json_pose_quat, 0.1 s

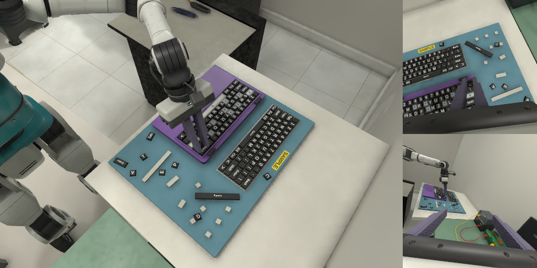R 432 -206 1117, 54 82 -19, 83 -48 29, 128. L 526 338 932, 34 -7 -94, -20 -98 0, 16. Base. Camera 747 79 1559, -33 39 -86, 79 62 -2
{"right": {"position": [0.432, -0.206, 1.117], "rotation": [0.213, -0.617, -0.462, -0.600], "gripper": 0.128}, "left": {"position": [0.526, 0.338, 0.932], "rotation": [0.018, 0.980, -0.101, 0.173], "gripper": 0.016}, "base": [0.000, 0.000, 0.000]}

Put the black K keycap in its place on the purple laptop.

{"left": {"position": [0.522, 0.351, 0.931], "rotation": [0.032, 0.969, -0.177, 0.171], "gripper": 0.013}}
